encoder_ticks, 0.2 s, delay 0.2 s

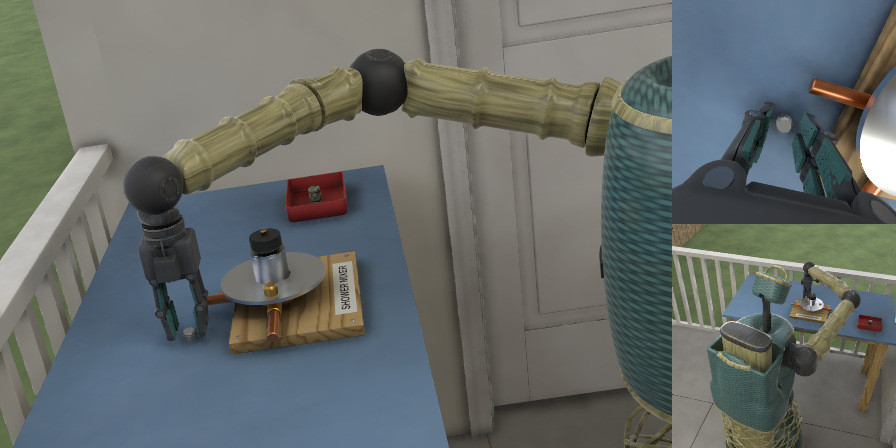R joints 103 9 81 73 104 87 -44, 827 149 30, 0 0 -100, -96 -29 0, 36. Torso joints 440. Base. Camera 163 1272 702, 30 -87 -39, -95 -27 -15
3220,2146,2967,2879,3236,3035,1548,36,440,0,0,2048

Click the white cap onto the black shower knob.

3214,2146,2963,2881,3232,3029,1549,36,440,0,0,2048
